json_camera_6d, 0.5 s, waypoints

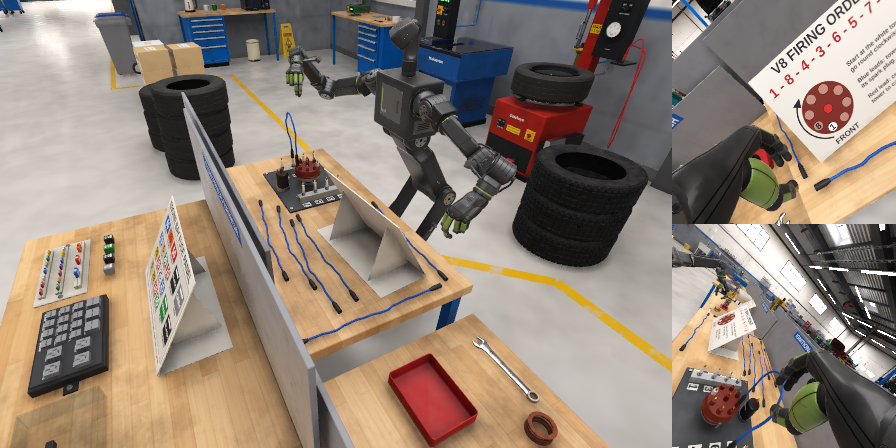R -169 -596 1662, -1 99 16, 1 16 -99, 26, tips 15 26 124, 24 67 125, 6 67 125, -10 41 66, -21 39 59. L 363 22 1123, 1 78 62, 91 -27 32, 26, tips 15 -26 124, 23 -68 125, 6 -68 125, -10 -40 66, -21 -39 60. Base. Camera 1708, 0 -81 -59
{"right": {"position": [-0.169, -0.596, 1.662], "rotation": [1.000, 0.007, 0.009, 0.008, 0.162, -0.987], "gripper": 0.026, "thumb": [0.015, 0.026, 0.124], "index": [0.024, 0.067, 0.125], "middle": [0.006, 0.067, 0.125], "ring": [-0.010, 0.041, 0.066], "little": [-0.021, 0.039, 0.059]}, "left": {"position": [0.363, 0.022, 1.123], "rotation": [-0.417, -0.562, 0.715, 0.909, -0.265, 0.322], "gripper": 0.026, "thumb": [0.015, -0.026, 0.124], "index": [0.023, -0.068, 0.125], "middle": [0.006, -0.068, 0.125], "ring": [-0.010, -0.040, 0.066], "little": [-0.021, -0.039, 0.060]}, "base": [0.000, 0.000, 0.000]}

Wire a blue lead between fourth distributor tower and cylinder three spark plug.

{"right": {"position": [-0.169, -0.596, 1.662], "rotation": [1.000, 0.005, 0.008, 0.007, 0.161, -0.987], "gripper": 0.026, "thumb": [0.016, 0.026, 0.124], "index": [0.024, 0.069, 0.125], "middle": [0.006, 0.069, 0.125], "ring": [-0.010, 0.041, 0.066], "little": [-0.021, 0.039, 0.059]}, "left": {"position": [0.349, 0.075, 1.132], "rotation": [-0.420, -0.563, 0.712, 0.908, -0.268, 0.323], "gripper": 0.026, "thumb": [0.015, -0.026, 0.124], "index": [0.023, -0.068, 0.125], "middle": [0.006, -0.068, 0.125], "ring": [-0.010, -0.040, 0.066], "little": [-0.021, -0.039, 0.059]}, "base": [0.000, 0.000, 0.001]}
